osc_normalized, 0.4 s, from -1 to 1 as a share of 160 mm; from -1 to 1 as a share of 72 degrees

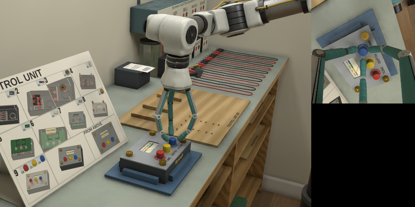R 428 164 85, 0 0 -100, -55 83 0, 27, tips 0 -20 200, 17 10 199, -17 10 199. Base. Camera 45 1179 616, 37 -85 -37, -91 -41 5

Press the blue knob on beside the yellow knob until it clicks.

[0.001, -0.001, 0.007, 0.000, 0.000, 0.000, 0.74, 0.000, 0.025, 0.000, -0.013, -0.007, 0.000, 0.010, -0.006, 0.000, 0.000, 0.000, 0.000]
